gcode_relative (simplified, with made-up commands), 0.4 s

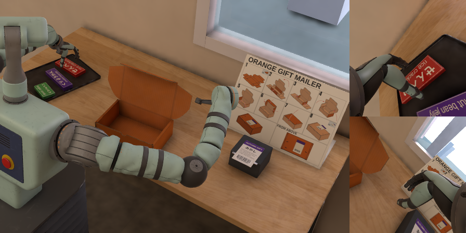R 583 -373 186, 2 18 -98, 96 28 7, 35, tips 12 16 104, 17 63 105, 3 63 106. L 666 391 43, 0 0 -100, -99 13 0, 77, tips 12 6 105, 18 -84 105, 3 -84 106. Base. Camera -668 -924 1323, 66 37 -65, 54 -84 6

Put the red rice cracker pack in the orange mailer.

T1 G91 G1 X0.4 Y0.2 Z-0.2 A0.0 B0.0 C0.0 S35.1
T2 G91 G1 X-0.3 Y0.7 Z-20.7
